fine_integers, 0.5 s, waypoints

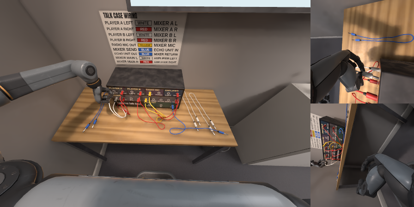R 85 -146 737, 21 96 20, 87 -9 -48, 13, tips 17 26 108, 26 67 109, 6 44 75, -13 41 67. L 534 286 961, 38 -53 -76, 56 -52 64, 0, tips 11 -40 106, 24 -52 111, 6 -45 64, -14 -43 56. Base. Head 2 52. Camera 122 3 1441, 62 2 -79, 3 -100 0
8547,-14573,73670,-13315,-5924,-10542,1271,1737,2596,10792,2576,6658,10875,560,4377,7476,-1314,4070,6711,53367,28576,96092,22640,9179,2122,0,1111,-3971,10558,2432,-5206,11084,560,-4522,6365,-1355,-4273,5639,0,0,0,340,9089

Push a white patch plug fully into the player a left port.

8695,-14592,73640,-13321,-5906,-10529,1343,1770,2531,10844,2537,6648,10868,560,4378,7487,-1329,4067,6647,54532,28651,96088,22620,9111,2172,84,1871,-4811,10173,2330,-3750,10085,560,-4526,6445,-1353,-4276,5630,-4,0,-1,320,9089
